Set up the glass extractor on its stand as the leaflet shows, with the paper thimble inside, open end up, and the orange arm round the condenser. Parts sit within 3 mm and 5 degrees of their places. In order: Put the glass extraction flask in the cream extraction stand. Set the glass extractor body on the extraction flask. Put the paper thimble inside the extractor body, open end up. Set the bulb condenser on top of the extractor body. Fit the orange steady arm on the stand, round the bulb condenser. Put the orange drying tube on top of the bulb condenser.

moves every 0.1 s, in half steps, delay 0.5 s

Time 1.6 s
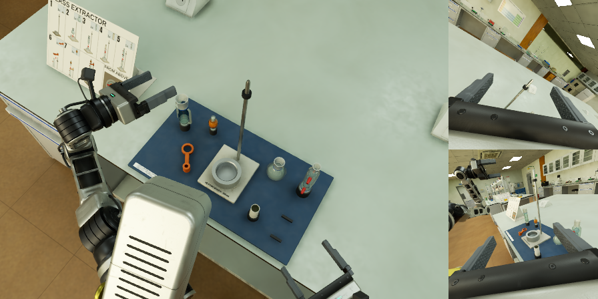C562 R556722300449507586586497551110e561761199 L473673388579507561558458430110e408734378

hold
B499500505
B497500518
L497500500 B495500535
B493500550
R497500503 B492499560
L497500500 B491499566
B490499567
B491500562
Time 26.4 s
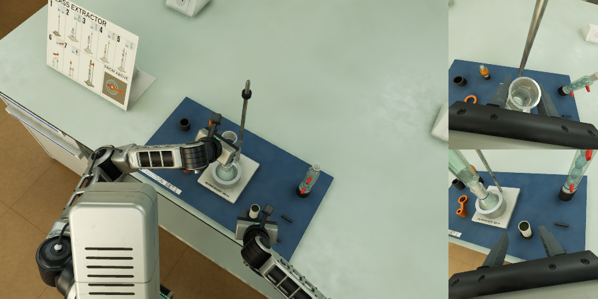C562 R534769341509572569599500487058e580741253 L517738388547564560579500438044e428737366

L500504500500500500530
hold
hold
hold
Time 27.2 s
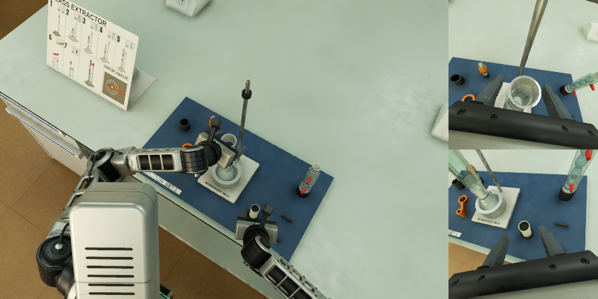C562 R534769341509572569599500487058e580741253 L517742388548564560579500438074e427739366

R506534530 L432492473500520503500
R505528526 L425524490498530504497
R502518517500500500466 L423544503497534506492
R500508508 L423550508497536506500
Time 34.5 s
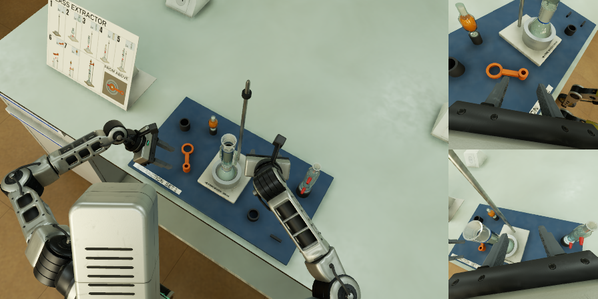C562 R541735373509569572599499489063e573723279 L468779392569572497495501400054e372740350

R576534473504512499500
R559526478501510499500
R534516487500506500500
R514508495
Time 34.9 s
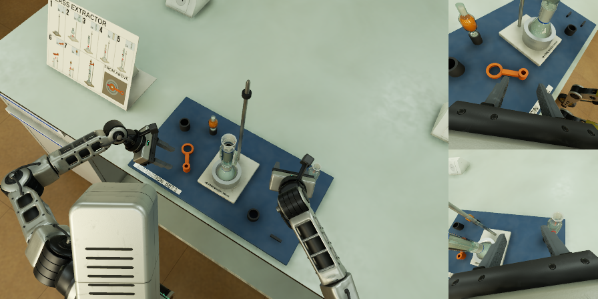C562 R561743366517566573597500478072e579729265 L468779392569572497495501400054e372740350

R504502499500500500503
hold
hold
hold
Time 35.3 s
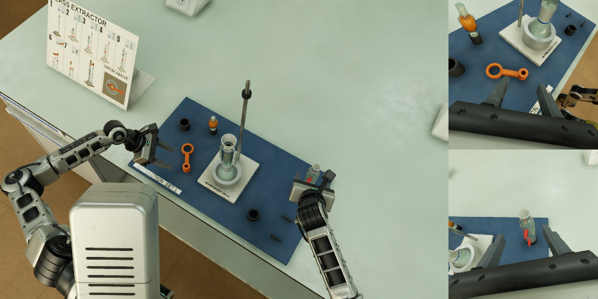C562 R575750361523565573595500470072e582732254 L468779392569572497495501400054e372740350

hold
hold
hold
R497500500
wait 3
R505512514
R512526530
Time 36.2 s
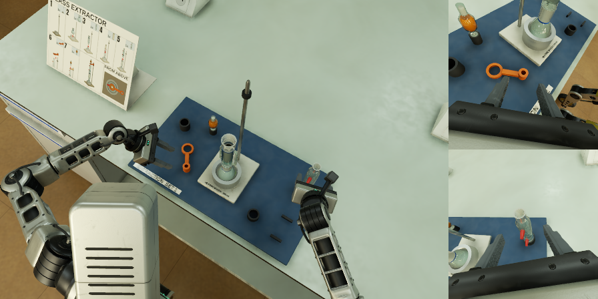C562 R576751360523565573595500469075e582733253 L468779392569572497495501400054e372740350

R515536540
R515538543501500499500
R514536542
R514534539
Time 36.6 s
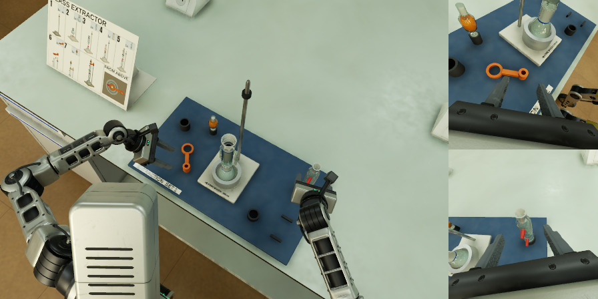C562 R576751361523565573595500470075e582733253 L468779392569572497495501400054e372740350

R511528533
R509524524
R505512514
hold
